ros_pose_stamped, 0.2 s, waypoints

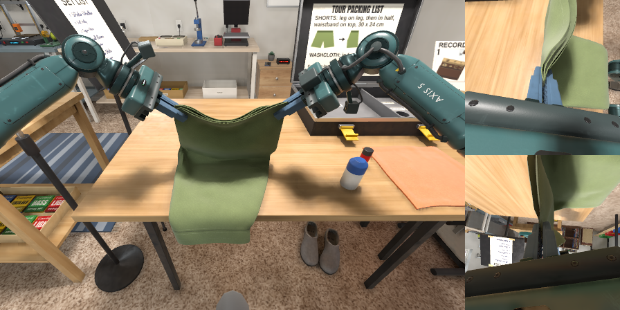R 565 -114 968, 21 72 -66, -95 0 -30, 4. L 564 123 962, 22 -71 -66, -95 0 -31, 4. Base. Head 0 38. Camera 116 0 1188, 79 0 -62, 0 -100 0
right_pose: {position: {x: 0.5654, y: -0.1138, z: 0.9675}, orientation: {x: -0.684, y: 0.603, z: 0.172, w: 0.372}}
right_gripper: {position: 0.0039}
left_pose: {position: {x: 0.5635, y: 0.1229, z: 0.9617}, orientation: {x: 0.602, y: -0.685, z: 0.374, w: 0.168}}
left_gripper: {position: 0.0039}
base: {forward: 0.0000, left: 0.0000, turn_left: 0.000}
head: {pan: 0.000, tilt: 0.663}

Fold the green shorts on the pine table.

right_pose: {position: {x: 0.5769, y: -0.1139, z: 0.9929}, orientation: {x: -0.684, y: 0.605, z: 0.174, w: 0.368}}
right_gripper: {position: 0.0000}
left_pose: {position: {x: 0.5757, y: 0.1229, z: 0.9875}, orientation: {x: 0.603, y: -0.685, z: 0.372, w: 0.170}}
left_gripper: {position: 0.0000}
head: {pan: 0.018, tilt: 0.655}
